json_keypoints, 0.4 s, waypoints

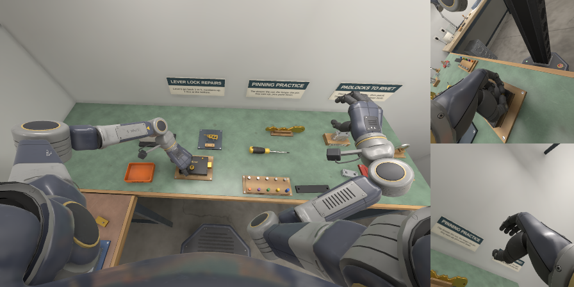R 479 -358 354, 77 -4 -64, 64 -3 77, 50, tips 15 14 124, 21 79 126, 4 79 125, -12 80 122, -28 82 109. L 392 168 33, 1 1 -100, 59 81 1, 0, tips 17 -37 106, 22 -55 108, 7 -45 63, -10 -42 57, -22 -41 52. Base. Head 3 58. Camera 102 3 740, 53 3 -85, 5 -100 0
{"right": {"points": [386.8, -353.3, 431.3, 456.1, -357.1, 327.3, 501.1, -359.5, 381.2], "thumb": [14.5, 14.2, 124.5], "index": [21.0, 79.3, 125.7], "middle": [4.1, 79.5, 125.2], "ring": [-12.4, 80.1, 121.7], "little": [-27.5, 81.8, 109.4]}, "left": {"points": [391.3, 166.8, 153.3, 397.8, 175.6, 33.4, 386.0, 159.5, 33.2], "thumb": [17.3, -36.7, 105.7], "index": [22.1, -54.8, 108.1], "middle": [6.6, -44.6, 63.4], "ring": [-10.1, -42.5, 56.7], "little": [-22.0, -41.2, 51.7]}, "base": [0.0, 0.0, 0.000], "head": [0.054, 1.012]}

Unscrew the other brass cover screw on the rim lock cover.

{"right": {"points": [387.0, -352.5, 431.4, 456.4, -356.5, 327.4, 501.4, -358.9, 381.3], "thumb": [14.6, 13.8, 124.5], "index": [21.0, 79.5, 125.7], "middle": [4.0, 79.0, 125.4], "ring": [-12.4, 79.9, 121.7], "little": [-27.4, 82.2, 108.7]}, "left": {"points": [392.5, 171.4, 151.8, 390.0, 181.4, 31.8, 394.9, 162.0, 31.8], "thumb": [20.3, -44.6, 101.7], "index": [21.1, -44.8, 102.1], "middle": [6.6, -44.6, 62.4], "ring": [-10.2, -42.7, 56.4], "little": [-22.0, -42.2, 50.7]}, "base": [-0.1, 0.1, 0.000]}
